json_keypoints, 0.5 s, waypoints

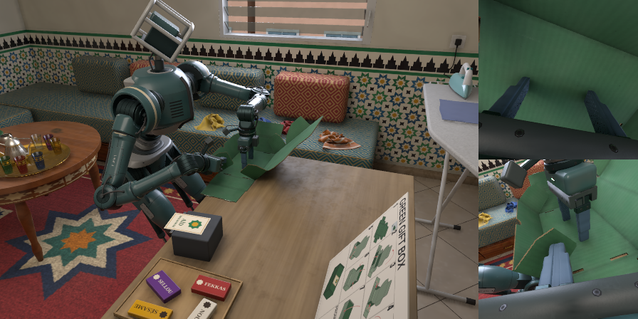R 341 -103 63, 19 92 -34, 98 -20 1, 0. L 401 6 15, 1 0 -100, -8 100 0, 80. Base. Camera 892 -1221 725, -35 81 -47, 92 39 -2
{"right": {"points": [318.4, -213.3, 103.5, 331.4, -100.7, 62.7, 350.9, -104.7, 62.8]}, "left": {"points": [399.3, 5.9, 134.8, 396.7, 55.9, 14.9, 404.9, -43.7, 14.8]}, "base": [0.0, 0.0, 0.000]}

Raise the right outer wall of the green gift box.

{"right": {"points": [284.6, -265.7, 93.5, 313.1, -154.0, 58.9, 332.0, -160.5, 59.1]}, "left": {"points": [399.0, 5.6, 124.1, 395.4, 56.4, 4.6, 404.2, -43.1, 3.7]}, "base": [0.0, -0.1, 0.000]}
